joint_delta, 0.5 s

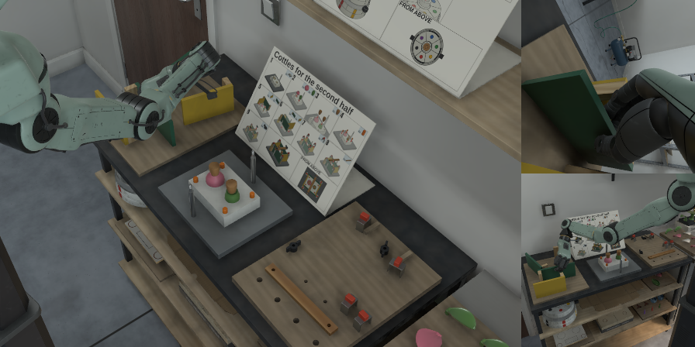R joints -16 46 42 46 -106 -157, 619 320 101, 14 56 -82, -97 24 0, 12, tips 20 40 149, 31 71 150, 8 70 150, -14 48 79. Torso joints 764. Camera -315 -942 1434, 51 46 -73, 67 -75 0

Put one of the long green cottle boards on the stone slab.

R500500499500500500488t501520494i499490497m500491497r500500497
